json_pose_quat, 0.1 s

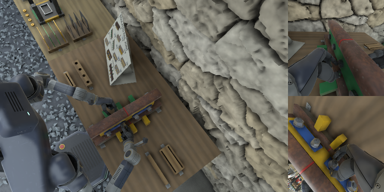R 410 -109 85, 4 99 -11, 34 -12 -93, 36, tips 15 21 124, 24 72 125, 6 72 125, -10 40 66, -22 39 59. L 397 3 89, 1 -71 -71, -100 -1 0, 9, tips 15 -30 124, 15 -64 126, 6 -43 74, -10 -40 66, -21 -39 60. Base. Camera 276 -395 1286, 27 30 -91, 83 -55 7
{"right": {"position": [0.410, -0.109, 0.085], "rotation": [0.655, -0.735, -0.118, -0.130], "gripper": 0.036, "thumb": [0.015, 0.021, 0.124], "index": [0.024, 0.072, 0.125], "middle": [0.006, 0.072, 0.125], "ring": [-0.010, 0.040, 0.066], "little": [-0.022, 0.039, 0.059]}, "left": {"position": [0.397, 0.003, 0.089], "rotation": [0.267, 0.656, -0.651, 0.272], "gripper": 0.009, "thumb": [0.015, -0.030, 0.124], "index": [0.015, -0.064, 0.126], "middle": [0.006, -0.043, 0.074], "ring": [-0.010, -0.040, 0.066], "little": [-0.021, -0.039, 0.060]}, "base": [0.000, 0.000, 0.000]}

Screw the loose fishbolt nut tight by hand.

{"right": {"position": [0.410, -0.109, 0.084], "rotation": [0.655, -0.736, -0.116, -0.129], "index": [0.024, 0.073, 0.125], "middle": [0.006, 0.073, 0.125], "little": [-0.022, 0.040, 0.059]}, "left": {"position": [0.396, 0.001, 0.089], "rotation": [0.270, 0.654, -0.652, 0.272], "thumb": [0.015, -0.030, 0.125], "middle": [0.006, -0.043, 0.075], "little": [-0.021, -0.038, 0.059]}}
